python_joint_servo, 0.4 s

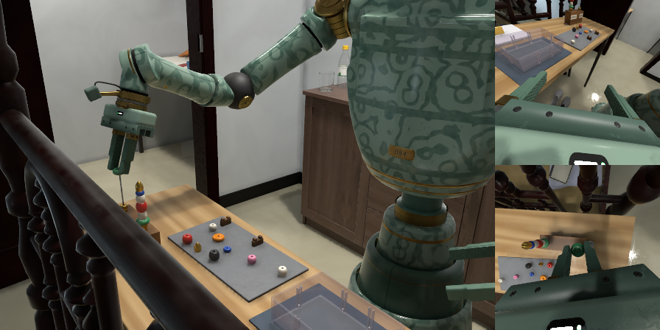R joints 48 31 -13 77 72 -112 -147, 611 -381 169, 37 5 -93, 14 -99 1, 25. L joints -11 46 -10 106 128 -58 106, 355 212 75, 32 -87 -37, -94 -34 -2, 110. Torso joints 354. Base. Camera 1014 400 497, -66 -66 -36, -71 71 -1
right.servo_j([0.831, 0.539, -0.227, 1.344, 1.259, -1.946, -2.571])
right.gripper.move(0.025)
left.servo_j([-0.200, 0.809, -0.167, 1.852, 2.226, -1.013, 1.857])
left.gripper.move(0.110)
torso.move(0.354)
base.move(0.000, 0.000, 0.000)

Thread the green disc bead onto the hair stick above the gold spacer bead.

right.servo_j([0.769, 0.520, -0.241, 1.278, 1.157, -1.778, -2.668])
right.gripper.move(0.000)
left.servo_j([-0.201, 0.809, -0.167, 1.853, 2.227, -1.013, 1.857])
